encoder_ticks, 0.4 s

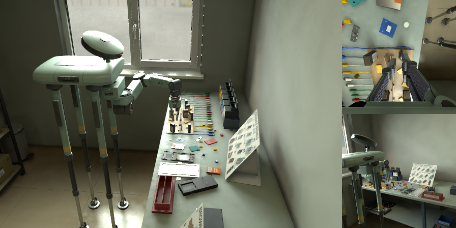R joints -86 98 73 130 73 97 44, 557 119 897, 0 -1 -100, -100 1 0, 15. Torso joints 608. Base. Camera 639 -1603 1809, -6 89 -46, 100 6 0
1070,3158,2883,3524,2882,3156,2552,15,608,0,0,2048

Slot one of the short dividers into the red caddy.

959,3166,2920,3406,2915,3155,2785,15,608,0,0,2048
